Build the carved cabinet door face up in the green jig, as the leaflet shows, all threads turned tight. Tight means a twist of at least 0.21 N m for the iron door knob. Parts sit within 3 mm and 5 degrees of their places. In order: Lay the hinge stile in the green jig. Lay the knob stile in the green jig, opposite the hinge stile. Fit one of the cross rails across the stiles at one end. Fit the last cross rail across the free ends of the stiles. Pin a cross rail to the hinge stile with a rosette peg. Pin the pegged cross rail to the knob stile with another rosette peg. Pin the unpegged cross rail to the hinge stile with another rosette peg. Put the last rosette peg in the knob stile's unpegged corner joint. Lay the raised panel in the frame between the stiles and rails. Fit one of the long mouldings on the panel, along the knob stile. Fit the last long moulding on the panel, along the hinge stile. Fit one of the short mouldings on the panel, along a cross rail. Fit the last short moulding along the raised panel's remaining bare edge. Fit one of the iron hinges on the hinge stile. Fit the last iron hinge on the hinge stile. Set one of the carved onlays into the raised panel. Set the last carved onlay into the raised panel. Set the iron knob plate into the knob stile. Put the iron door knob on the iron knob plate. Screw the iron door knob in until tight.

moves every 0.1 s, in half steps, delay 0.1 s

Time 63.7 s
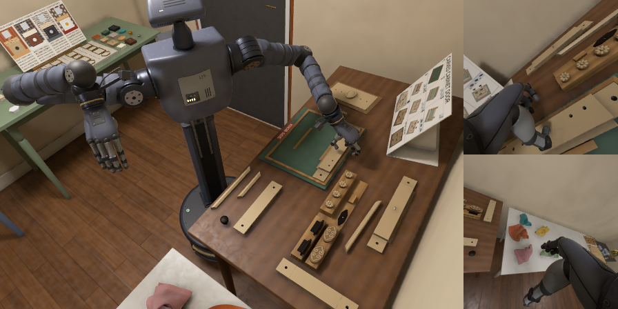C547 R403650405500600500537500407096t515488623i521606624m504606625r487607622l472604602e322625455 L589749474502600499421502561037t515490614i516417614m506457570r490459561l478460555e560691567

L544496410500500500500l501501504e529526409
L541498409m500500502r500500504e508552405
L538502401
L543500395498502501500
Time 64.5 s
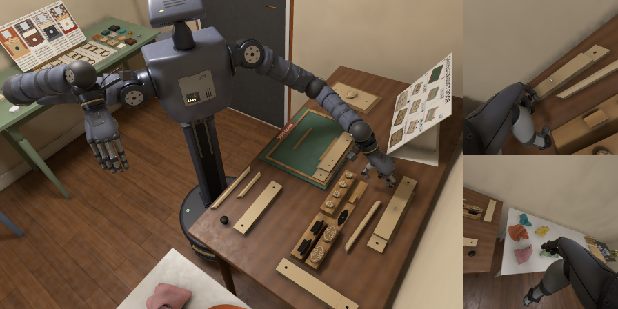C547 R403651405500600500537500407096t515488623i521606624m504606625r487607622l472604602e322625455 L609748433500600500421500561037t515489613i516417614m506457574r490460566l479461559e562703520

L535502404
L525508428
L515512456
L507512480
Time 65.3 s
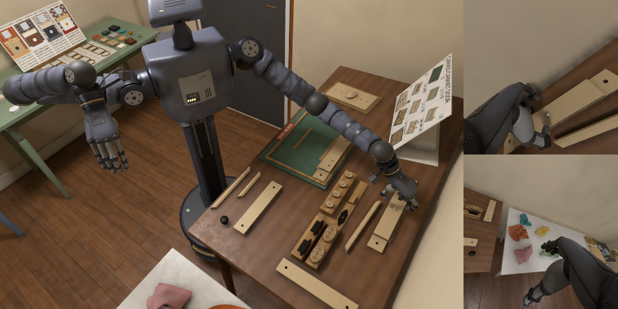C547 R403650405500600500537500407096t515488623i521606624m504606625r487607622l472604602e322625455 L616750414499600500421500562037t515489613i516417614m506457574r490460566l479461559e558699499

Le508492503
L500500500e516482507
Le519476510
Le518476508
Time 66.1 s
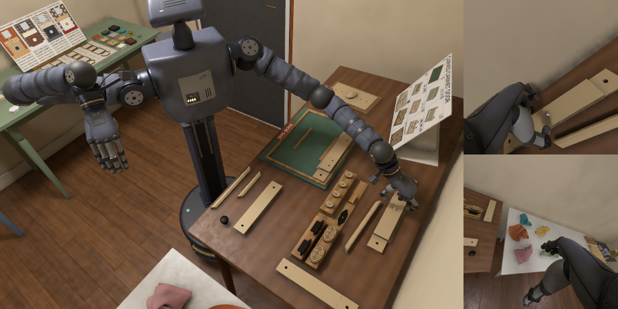C547 R403651405500600500537500407096t515488623i521606624m504606625r487607622l472604602e322625455 L616750414500600500421500562036t515489613i516417614m506457574r490460566l479461559e564691502

hold
hold
L500510500
L503522501
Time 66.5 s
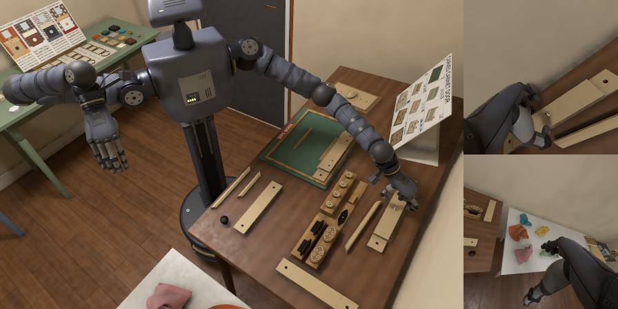C547 R403651405500600500537500407096t515488623i521606624m504606625r487607622l472604602e322625455 L616751414499600500421500562036t515489613i516417614m506457574r490460566l479461559e564691502

L503536501
L501544502
L500542500501498497500
L500530500t500497495i500504494
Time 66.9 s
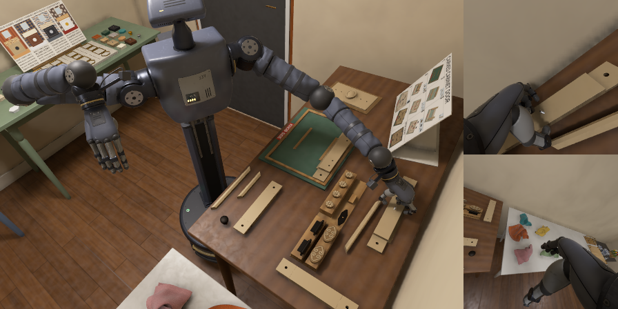C547 R403650405500600500537500407096t515488623i521606624m504606625r487607622l472604602e322625455 L617759414500600500421500561036t515489613i516417614m506457574r490460566l479461559e562694499

L500518500t500496493i500505493
L500510500t501496494i501504494
L500508500t501496497i501504498
L500506500t500497500i500502500
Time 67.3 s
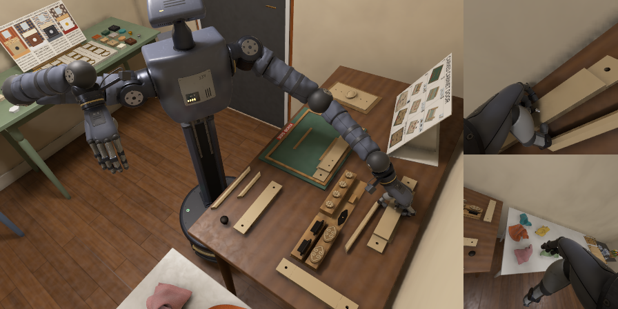C547 R403650405500600500537500407096t515488623i521606624m504606625r487607622l472604602e322625455 L617762414500600500421500561030t516484607i516422608m506457574r490460566l479461559e561695498

L500506500t501491499i501508499m500500498r500500498l500500499
Lt501486497i502514496m500500497r500500497l501500497
Lt502483496i503516495m500500497
Lt502482495i503517494m500500497r500500497l501499497
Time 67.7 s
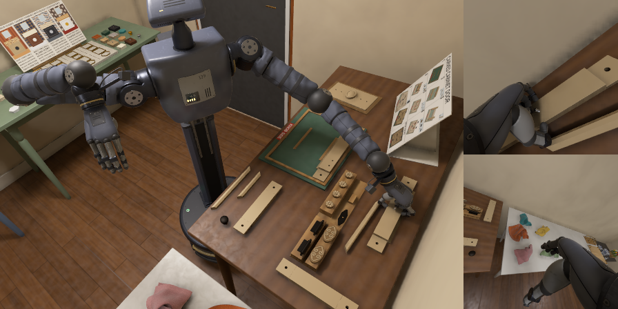C547 R403651405500600500537500407096t515488623i521606624m504606625r487607622l472604602e322625455 L617762414500600500421500561028t516483607i516424608m506457571r490460563l479461557e561694498

Lm500500497r500500497l501500498
Lm500500497l500500498
Lm500500497r500500497l500500498
L500500500
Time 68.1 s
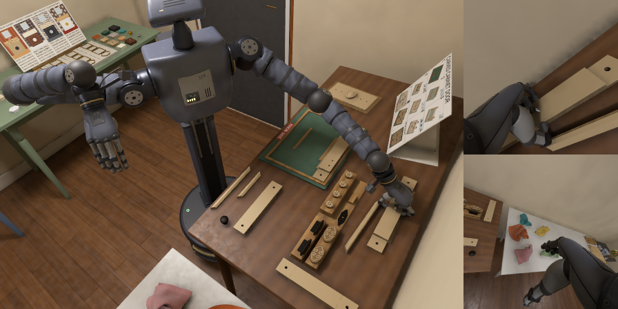C547 R403650405500600500537500407096t515488623i521606624m504606625r487607622l472604602e322625455 L617762414500600500421500561027t516482607i517423608m506457568r490460560l479461554e561694498

L500492500m500500497r500499497l500499498
L498474501
L494456502500502500500m500500497l500499498
L480444508500506500500
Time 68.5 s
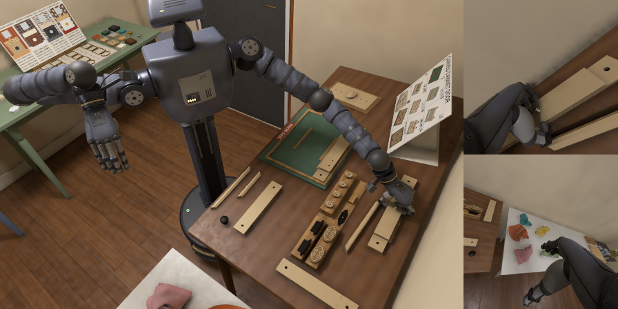C547 R404651405500600500537500407096t515488623i521606624m504606625r487607622l472604602e322625455 L616757414500600501421500562027t516482608i517423608m506457565r490459557l479459552e562694501

L461438515500508500500m500499498r499499499l500499499
L442450523500510500500e528486566
L427466529500512500500
L414484534501516502500m500499500r500498499
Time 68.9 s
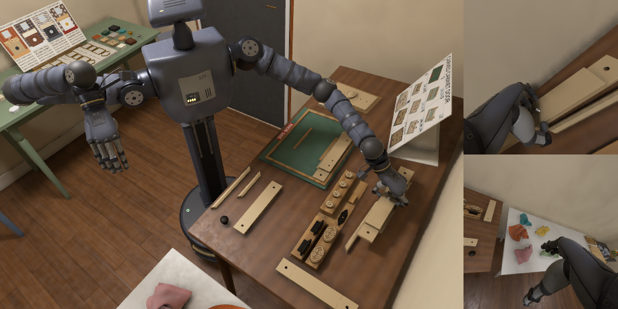C547 R403651405500600500537500407096t515488623i521606624m504606625r487607622l472604602e322625455 L605747418501600500426501567028t517482608i517423608m506456563r490458556l478459551e568691513

L408492534501518502500
L402496536501518502500
L397496538501518502500
L396496541501518502500
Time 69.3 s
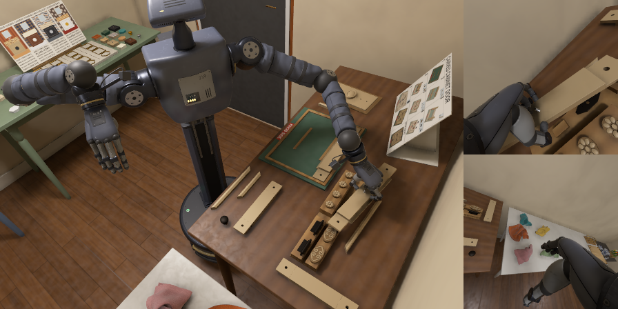C547 R403651405500600500537500407096t515488623i521606624m504606625r487607622l472604602e322625455 L585746426501600500435500576028t517482608i517423608m506455563r490457556l478458551e570690526

L395496539500520500500
L395496539500520500500
L395496539501520502500e505488528
L395498539501520502500
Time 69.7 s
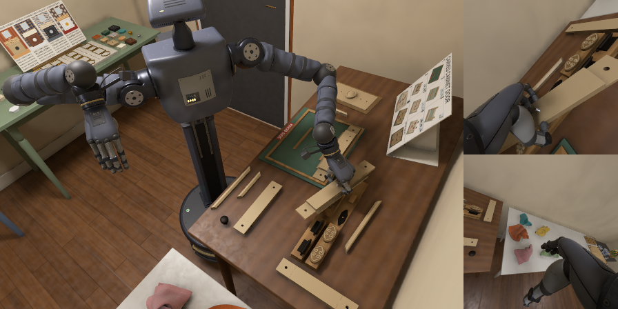C547 R403650405500600500537500407096t515488623i521606624m504606625r487607622l472604602e322625455 L563745435501600500447501585028t517482608i517423608m506455563r490457556l478458551e571689533

L398498540501518502500
L399498538501518502500
L408496534501518502500
L429496526501514502500
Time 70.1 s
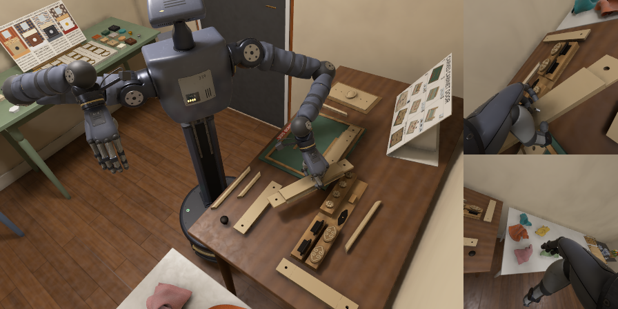C547 R403651405500600500537500407096t515488623i521606624m504606625r487607622l472604602e322625455 L542745443500600500458500591028t517482608i517423608m506455563r490457556l478458551e570690536

L452498519502508499500
L476498510500504500500
hold
hold
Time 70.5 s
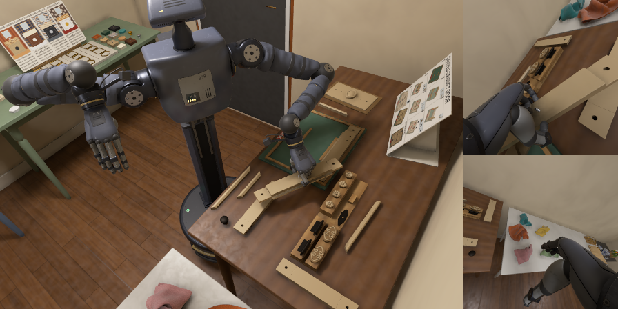C547 R403651405500600500537500407096t515488623i521606624m504606625r487607622l472604602e322625455 L535745445500600500462500592028t517482608i517423608m506455563r490457556l478458551e570691536

B501500501
B506500511
B515500528
R505502496 B525501545
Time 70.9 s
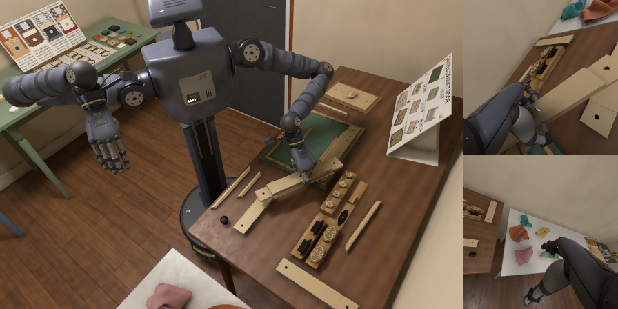C547 R408650402500600500540500409096t515488623i521606624m504606625r487607622l472604602e325626448 L539744447501600500458501591028t517482608i517423608m506455563r490457556l478458551e570691539

R510502492 L505504496 B531501554
R510502492 B532501554
L503500501 B527501547
L498496505 B519501534
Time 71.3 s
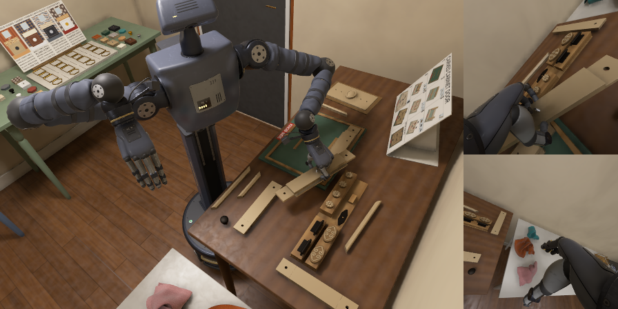C547 R436651386499600501554501416096t515488623i521606624m504606625r487607622l472604602e345625420 L557745452500600500445500583028t517482608i517423608m506455563r490457556l478458551e572691548

B508500516
L493494503 B493500511
R489498504 B477500522
R492498507 B463499541
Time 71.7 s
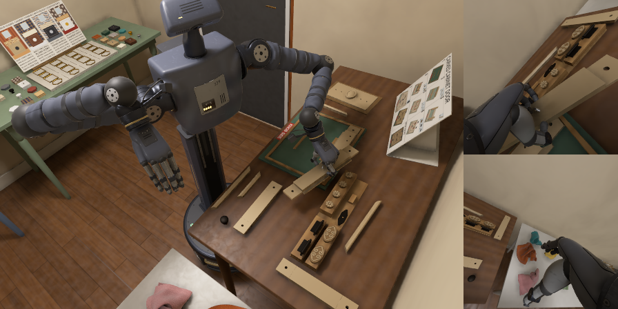C547 R440651387499600501558501419096t515488623i521606624m504606625r487607622l472604602e348625417 L558745458500600500441500581028t517482608i517423608m506455563r490457556l478458551e569691556

L497496510 B451497556
L500496511 B444496562
R501496508 B442496561
B445497556
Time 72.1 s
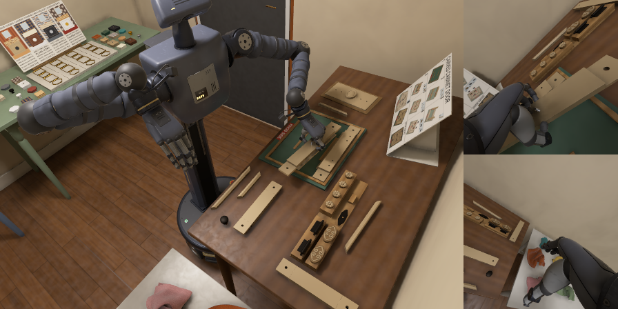C547 R447650408499600500571500430096t515488623i521606624m504606625r487607622l472604602e352625420 L551745497500600500428500569028t517482608i517423608m506455563r490457556l478458551e546691594

B453498547
R496504491 B465498535
B480499520
L506504493
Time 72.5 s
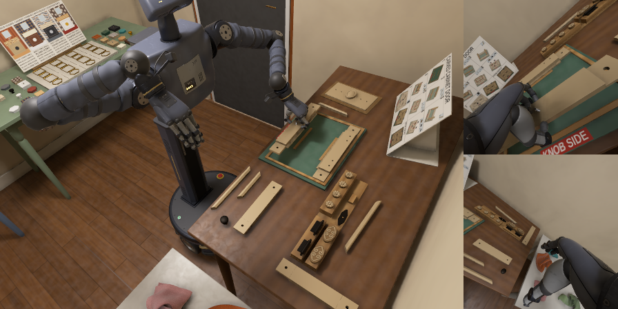C547 R448650421500600500579500438096t515488623i521606624m504606625r487607622l472604602e353625422 L541744522501600500421501561028t517482608i517423608m506455563r490457556l478458551e526691617

R506502493
hold
hold
R495498504
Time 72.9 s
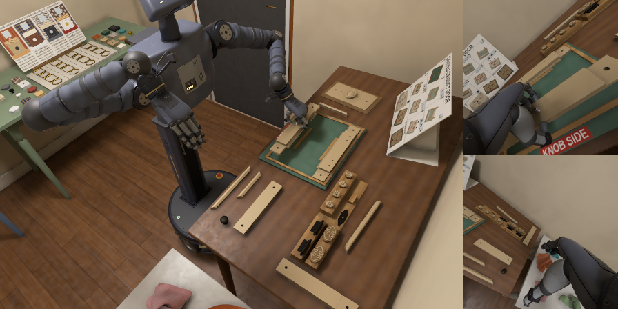C547 R448651419499600500578501438096t515488623i521606624m504606625r487607622l472604602e352625422 L542745520500600500421500561028t517482608i517423608m506455563r490457556l478458551e527691617

L497496503
hold
hold
hold
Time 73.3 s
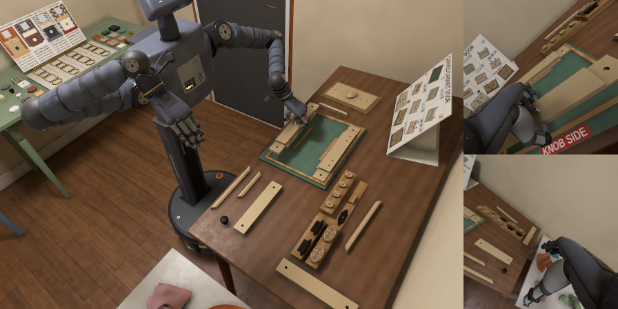C547 R448651420500600500578500438096t515488623i521606624m504606625r487607622l472604602e352625422 L542745520500600500421500561028t517482608i517423608m506455563r490457556l478458551e527691617

hold
L498506505
L498516507
L499530509500502500500
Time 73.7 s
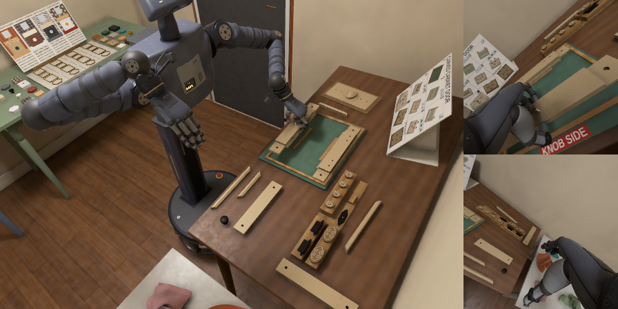C547 R448651420500600500578500438096t515488623i521606624m504606625r487607622l472604602e352625422 L542746521500600500421500561028t517482608i517423608m506455563r490457556l478458551e526691617

L498536507
L498532507
L499522503
hold
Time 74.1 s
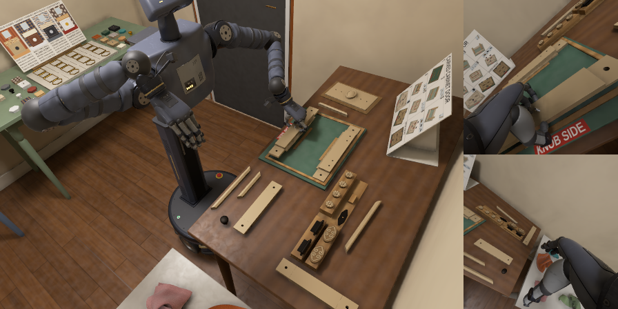C547 R448651420500600500578500438096t515488623i521606624m504606625r487607622l472604602e352625422 L542753522500600500421500562028t517482608i517423608m506455563r490457556l478458551e525693618

L498502501
hold
hold
L500500500
L502502499
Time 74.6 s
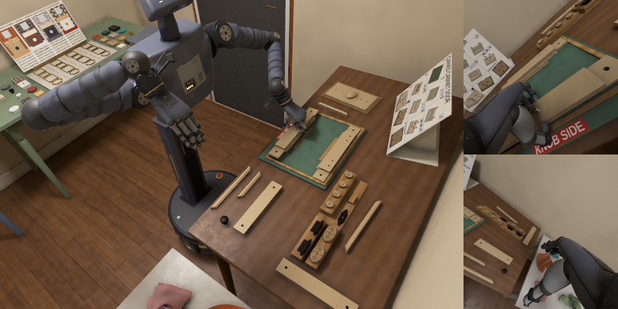C547 R448651420500600500578500438096t515488623i521606624m504606625r487607622l472604602e352625422 L542754522500600500421500562028t517482608i517423608m506455563r490457556l478458551e524693618

L501504497
L501504497
L502506499t499483494
L502506499
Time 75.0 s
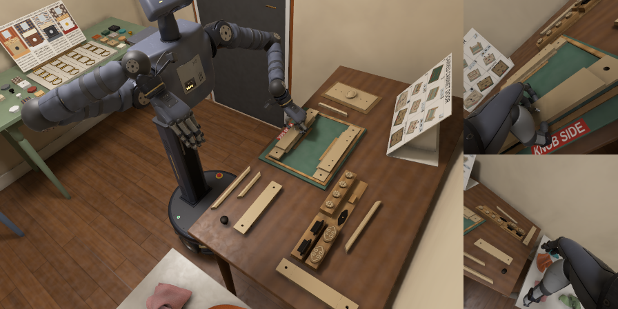C547 R448651420500600500578500438096t515488623i521606624m504606625r487607622l472604602e352625422 L542755522500600500421500562028t516482608i517423608m506455563r490457556l478458551e524694617

L500508500
L500508500
L500508500
L498506501
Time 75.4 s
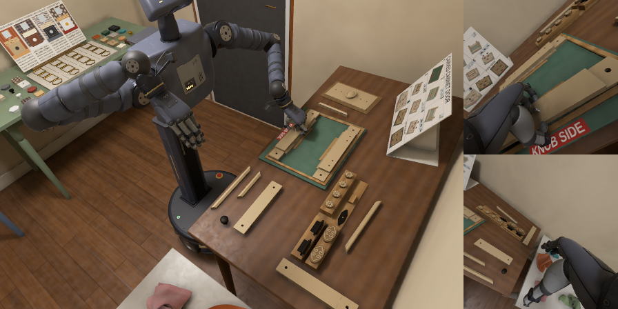C547 R448651420500600500578500438096t515488623i521606624m504606625r487607622l472604602e352625422 L542757522500600500421500562028t515482608i517423608m506455563r490457556l478458551e524695617

L498506501
L498508501
L498508501
L499508503501500502500t501484495i502518493
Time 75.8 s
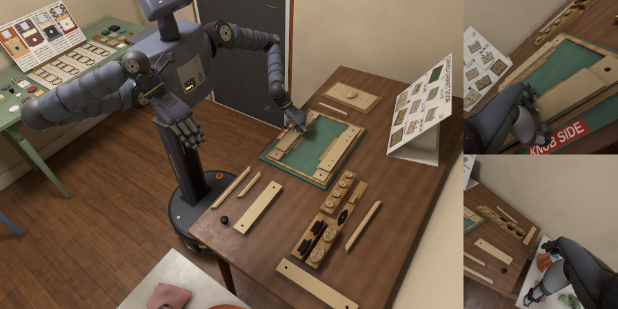C547 R448650420500600500578500438096t515488623i521606624m504606625r487607622l472604602e352625422 L542758522501600499421501562028t515481607i517422608m506455563r490457556l478458551e524695617

hold
L499506503
hold
hold
L498504501503498503500
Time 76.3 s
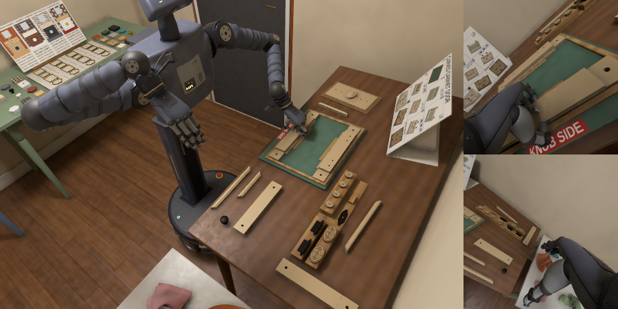C547 R448651420500600500578500438096t515488623i521606624m504606625r487607622l472604602e352625422 L542758522500600499422501562028t515482608i516423607m506455563r490457556l478458551e524695617

L499502498504496505500
L500502500
L501502502501498504500
L499504503
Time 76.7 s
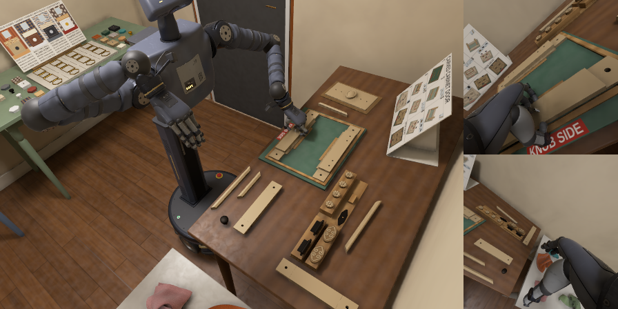C547 R448651420500600500578500438096t515488623i521606624m504606625r487607622l472604602e352625422 L542758521499600500421499561028t515482608i516423607m506455563r490457556l478458551e524696617

hold
L497504503
L496504501
hold
L497504499
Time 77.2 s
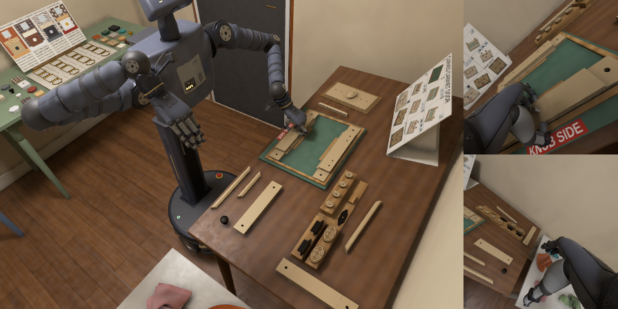C547 R448651420500600500578500438096t515488623i521606624m504606625r487607622l472604602e352625422 L542758522499600500420499561028t515482608i516423607m506455563r490457556l478458551e524696617

L499504498
L502504499
hold
L501504502
L501506504
L500506504
L497506503
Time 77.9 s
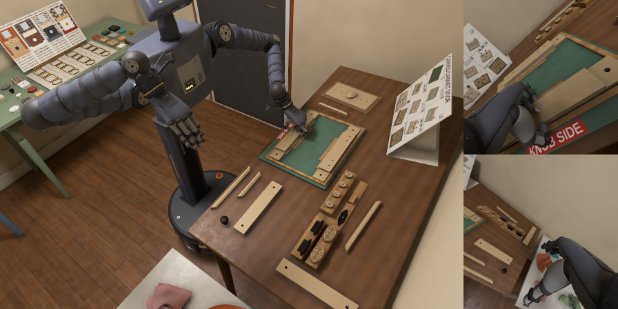C547 R448651420500600500578500438096t515488623i521606624m504606625r487607622l472604602e352625422 L542758522499600500421499561028t515482608i516423607m506455563r490457556l478458551e524695617

L496506501
L498506501
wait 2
L500506500
hold
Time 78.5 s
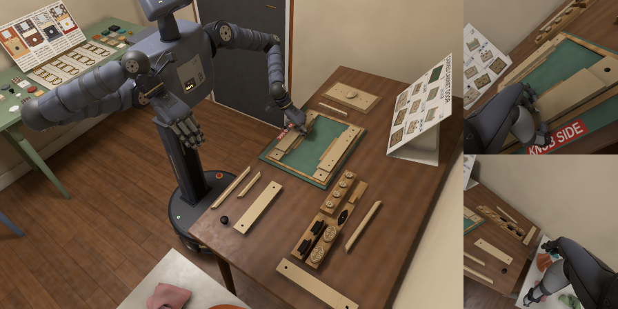C547 R448650420500600500578500438096t515488623i521606624m504606625r487607622l472604602e352625422 L542758522499600500420499561028t515482608i516423607m506455563r490457556l478458551e524696617

hold
L498504501t503483494i503517495
L498500501503500503500
L499498503
hold
L496502501
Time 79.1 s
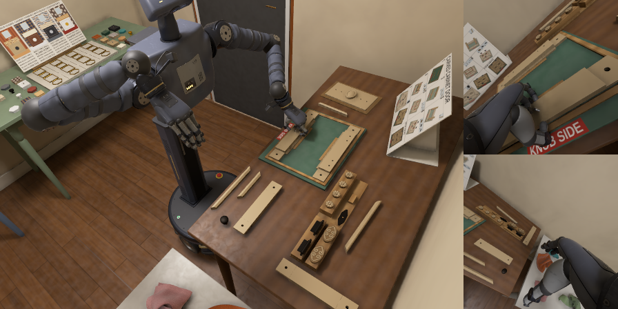C547 R448651420500600500578500438096t515488623i521606624m504606625r487607622l472604602e352625422 L542758522498600501421498561028t516482607i517423607m506455563r490457556l478458551e524695617

L498504501
hold
L500502500
L499502498
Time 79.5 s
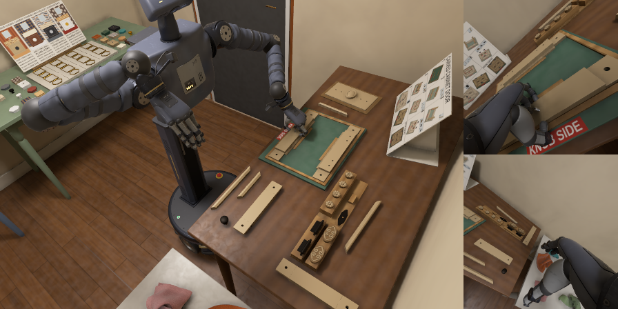C547 R448651420500600500578500438096t515488623i521606624m504606625r487607622l472604602e352625422 L542758522497600501421497561028t516481607i517422608m506455563r490457556l478458551e524696617

hold
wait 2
Lt501492498i501510498
L500500500t500499500i500501500
L500496500t500501500i500499500
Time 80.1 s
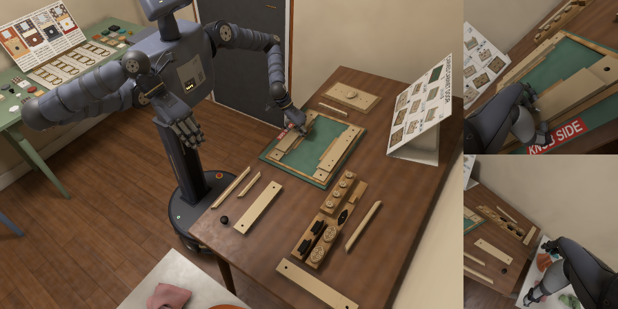C547 R448650420500600500578500438096t515488623i521606624m504606625r487607622l472604602e352625422 L542758522498600501421497561028t516482607i517422608m506455563r490457556l478458551e524696617

L500492500t500503501i500497503
L500476500t500502502i500497504
L498460494t499499500i500501500
L485452467t499503504i499498503m500501503r500502502l500501502
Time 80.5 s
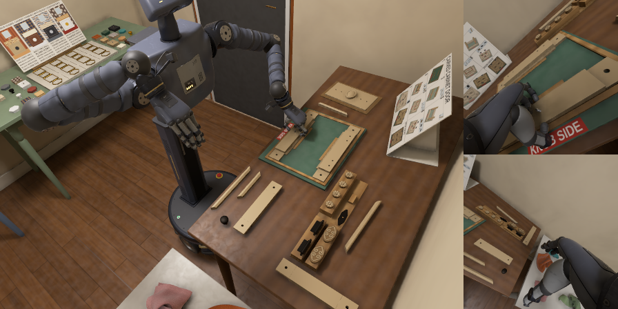C547 R448651420500600500578500438096t515488623i521606624m504606625r487607622l472604602e352625422 L542755522497600501420497561033t516485609i516419611m506455563r490457556l478458551e525694617

L469454437501500502500t499503503m500502507r500501504l500501503e519530439
L457468414t500504503i499498503m500502507r500502507l501503504
L453486402t500502501m500501507l501501505
L451498397m500500505r500500504
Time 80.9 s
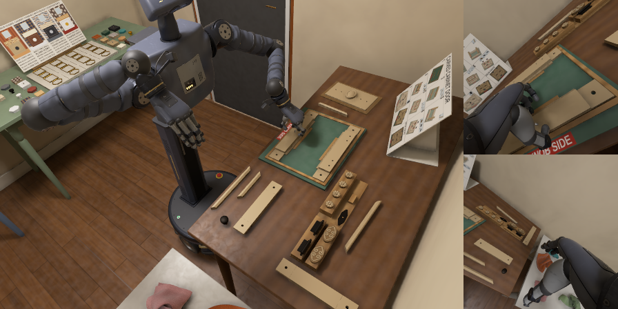C547 R448650420500600500578500438096t515488623i521606624m504606625r487607622l472604602e352625422 L535747508497600501421496561035t515488612i515417614m506457570r490459561l478461555e527704600

L449500398499502498500r500500502l500500503
L450500399r500500502e491538385
L450498399l500500502e488528387
L450498399r500500502e479522388
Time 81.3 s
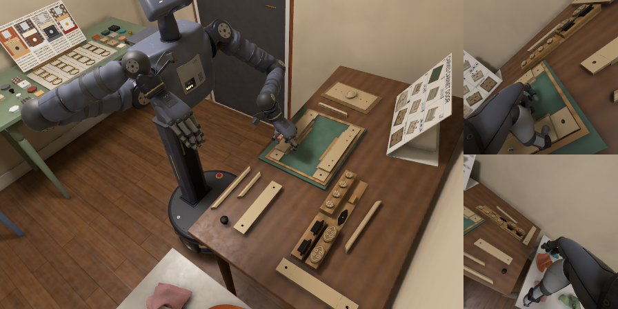C547 R448651420500600500578500438096t515488623i521606624m504606625r487607622l472604602e352625422 L524747486498600501421497561036t515488612i515418614m506457574r490459565l478461558e525713575

L449500398r500501501e472516391
L450500399499500498500e468510392
L450500399e465504395
L450500399e460498399
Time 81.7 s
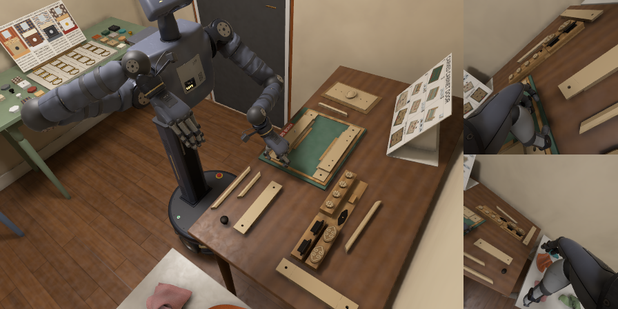C547 R448651420500600500578500438096t515488623i521606624m504606625r487607622l472604602e352625422 L513747465498600502421498561036t515488612i515418614m506457574r490460566l478461559e518715552

L450498399497502499500e457490403
L450498399e453484407
L450500401e459470407
L452504405e473450410
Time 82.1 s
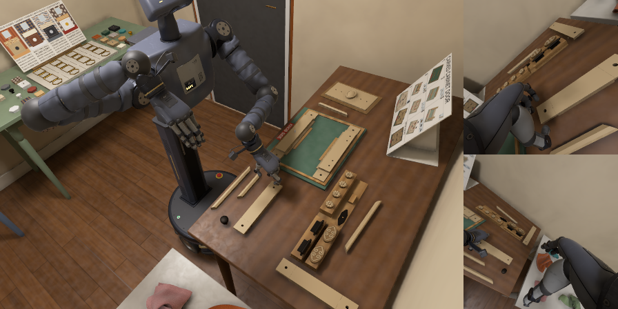C547 R448650420500600500578500438096t515488623i521606624m504606625r487607622l472604602e352625422 L503747443499600501421498562036t515488612i515418614m506457574r490460566l478461559e509711531

L458508415e482440417
L473514442497500499500e489450444
L488518470e495470472
L497514493e503486490
